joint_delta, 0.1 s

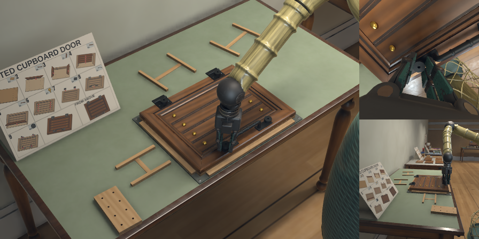R joints 115 11 54 116 -77 -53 -40, 565 94 61, 0 0 -100, -75 -66 0, 24. Torso joints 611. Base. Camera -283 962 1361, 56 -44 -70, -61 -79 1

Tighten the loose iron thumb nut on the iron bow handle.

R502499498500501503500491 T499
